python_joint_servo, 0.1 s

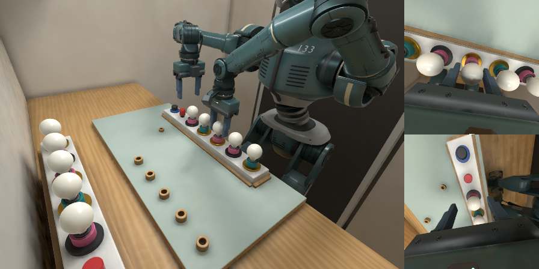R joints 101 67 -90 132 -80 94 157, 330 -243 992, 0 0 -100, -100 2 0, 70. L joints 121 -2 -120 106 -64 55 93, 330 -54 924, 1 0 -100, 1 -100 0, 51. Torso joints 370. Base. Camera 775 403 1287, -54 -66 -52, -80 60 5
right.servo_j([1.769, 1.169, -1.577, 2.303, -1.399, 1.649, 2.734])
right.gripper.move(0.070)
left.servo_j([2.113, -0.042, -2.089, 1.859, -1.113, 0.959, 1.621])
left.gripper.move(0.051)
torso.move(0.370)
base.move(0.000, 0.000, 0.000)

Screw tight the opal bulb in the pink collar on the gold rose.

left.servo_j([2.113, -0.042, -2.089, 1.859, -1.113, 0.959, 1.623])
left.gripper.move(0.043)
